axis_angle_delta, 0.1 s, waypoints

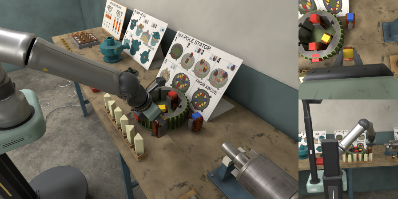R 519 -404 141, 52 2 -86, 3 -100 0, 30. Camera 222 -854 656, 39 68 -62, 86 -52 -3

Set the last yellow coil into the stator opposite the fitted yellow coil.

position: 1.4 2.0 4.0; rotation: -0.08 -0.06 -0.99 2.8; gripper: 0.0
